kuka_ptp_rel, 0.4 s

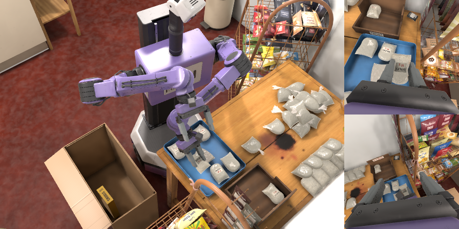R joints 151 43 74 111 67 95 38, 494 -131 1097, 74 0 -67, -1 -100 0, 94. L joints 128 -12 66 88 60 91 83, 504 -117 854, 68 15 -71, 21 -98 0, 38. Torso joints 545. Base. Camera 988 -496 2178, -47 24 -85, 45 90 1

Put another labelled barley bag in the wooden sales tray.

R: PTP_REL {A1 0.03, A2 0.11, A3 0.00, A4 0.07, A5 0.00, A6 0.01, A7 -0.02}
L: PTP_REL {A1 -2.80, A2 7.94, A3 -4.65, A4 -1.60, A5 -2.67, A6 -6.50, A7 -4.29}
L: GRIP(36.6)
